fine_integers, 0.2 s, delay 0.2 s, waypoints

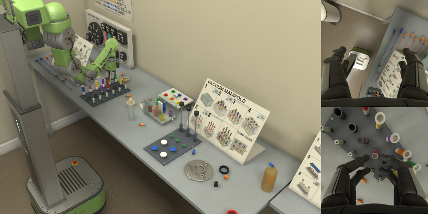R 450 24 93, -9 7 -99, 63 77 0, 21, tips 18 -19 147, 18 18 146, -18 18 146, -18 -19 147. L 121 687 284, 0 -1 -100, 95 32 0, 126, tips 18 74 147, 18 -74 147, -18 -74 147, -18 74 147. Base. Camera -469 -1647 1204, 51 64 -58, 78 -63 0
45011,2429,9318,-10198,-28515,-537,2112,1813,-1883,14681,1842,1828,14634,-1842,1795,14623,-1842,-1877,14672,12111,68712,28387,18263,25537,-85,12610,1843,7400,14657,1842,-7407,14654,-1842,-7407,14654,-1842,7407,14654,0,0,0

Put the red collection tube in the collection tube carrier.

44984,2574,8080,-10198,-28511,-656,2090,1812,-1807,14683,1842,1772,14636,-1842,1791,14622,-1842,-1888,14668,12120,68686,28402,18296,25511,-81,12610,1843,7402,14656,1842,-7410,14652,-1842,-7410,14652,-1842,7410,14652,-29,-8,1
